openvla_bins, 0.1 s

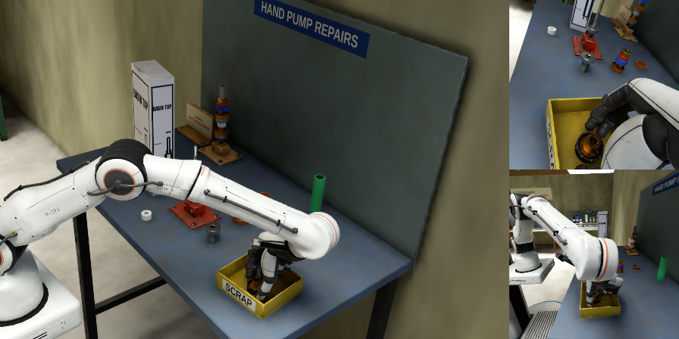R 7 282 1419, -30 84 45, -17 -51 84, 55, tips 21 27 177, 34 104 178, 9 103 176, -14 58 87, -31 57 80. Camera 981, 7 -86 -50

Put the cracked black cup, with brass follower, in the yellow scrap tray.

128 124 126 131 133 119 106 128 128 128 127 128 128 128 129 128 128 128 129 128 128 128
